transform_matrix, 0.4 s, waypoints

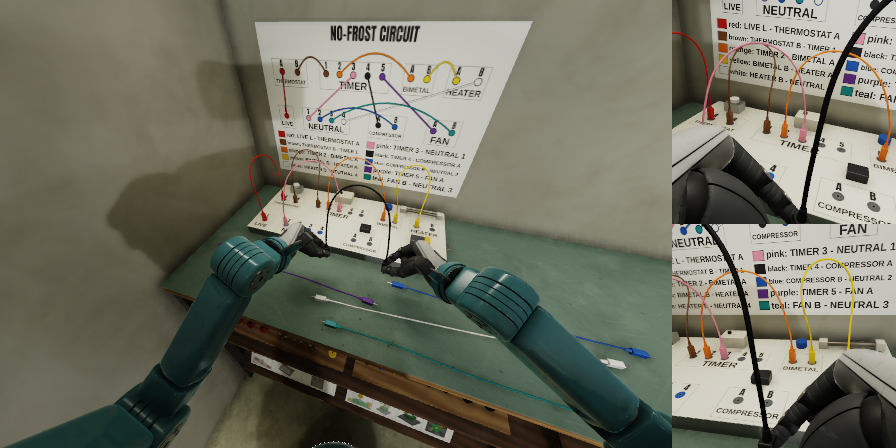R 462 -75 132, 24 67 -71, 94 -34 0, 0, tips 15 36 124, 16 58 125, 7 45 63. L 496 72 132, 29 -64 -71, -91 -41 0, 1, tips 14 -35 125, 16 -57 126, 7 -45 64. Base. Camera 148 9 524, 74 7 -66, 10 -100 0
right matrix: 0.242 0.941 0.237 0.462 0.665 -0.339 0.666 -0.075 0.707 -0.004 -0.708 0.132; gripper: 0.000; thumb: 0.015 0.036 0.124; index: 0.016 0.058 0.125; middle: 0.007 0.045 0.063
left matrix: 0.294 -0.910 0.293 0.496 -0.642 -0.415 -0.645 0.072 0.708 0.001 -0.706 0.132; gripper: 0.001; thumb: 0.014 -0.035 0.125; index: 0.016 -0.057 0.126; middle: 0.007 -0.045 0.064
base: 0.000 0.000 0.000

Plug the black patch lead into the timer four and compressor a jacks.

right matrix: 0.241 0.941 0.238 0.461 0.664 -0.339 0.667 -0.076 0.708 -0.003 -0.706 0.133; thumb: 0.017 0.048 0.120; index: 0.018 0.046 0.121
left matrix: 0.293 -0.910 0.294 0.496 -0.643 -0.415 -0.644 0.071 0.708 0.000 -0.706 0.133; gripper: 0.000; thumb: 0.016 -0.045 0.123; index: 0.017 -0.048 0.123; middle: 0.006 -0.045 0.063
base: 0.048 0.030 0.041
